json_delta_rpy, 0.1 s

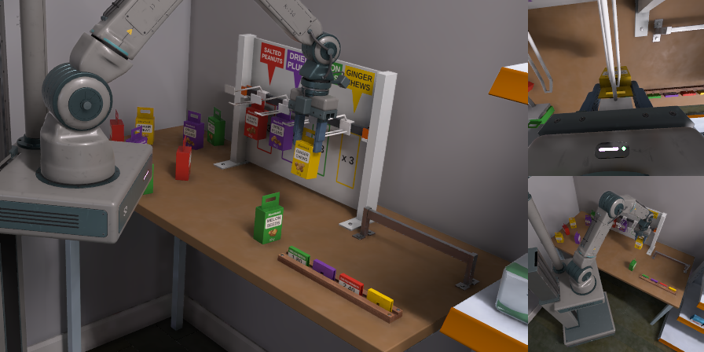R 526 242 203, -3 -4 -100, 72 -69 0, 53. Base. Camera 458 -1290 707, -2 93 -36, 100 5 8

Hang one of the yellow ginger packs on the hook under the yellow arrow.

{"arm": {"position": {"x": 3.6, "y": 4.2, "z": -0.9}, "rotation": {"roll": -0.8, "pitch": 0.8, "yaw": 0.3}, "grip": 0.47}}
